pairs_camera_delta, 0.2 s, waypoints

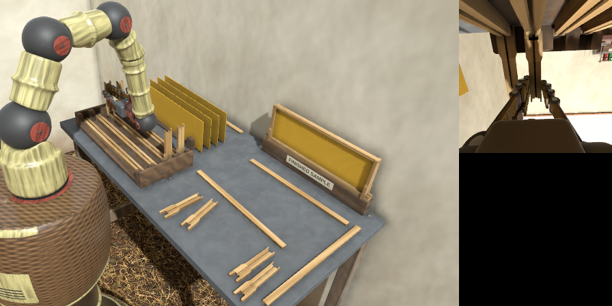R -501 -253 1596, -67 -47 57, -74 34 -58, 26. Base. Camera 895, 8 -81 -58

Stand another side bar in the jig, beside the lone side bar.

position x=+0 y=+4 z=+2 rotation rx=+0.0 ry=+0.0 rz=+0.0 grip=-11 | base forward=+0 left=+0 turn_left=+0.0
